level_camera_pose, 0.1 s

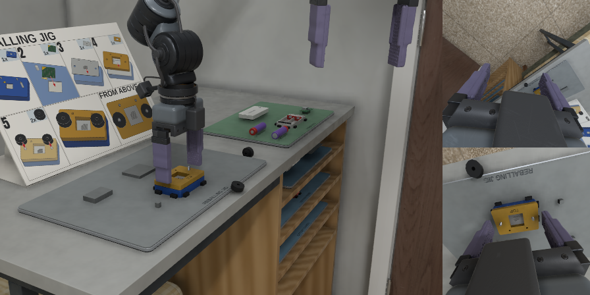R -75 334 865, 0 100 -1, -49 -1 -87, 92. L 171 97 638, -2 100 1, -99 -1 -14, 94. Camera 382, 0 32 95, 100 0 0
R481583466500600499451499413092 L543524410498600501401499486094

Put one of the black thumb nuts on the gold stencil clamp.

R484578466497600501451500413092 L543524409
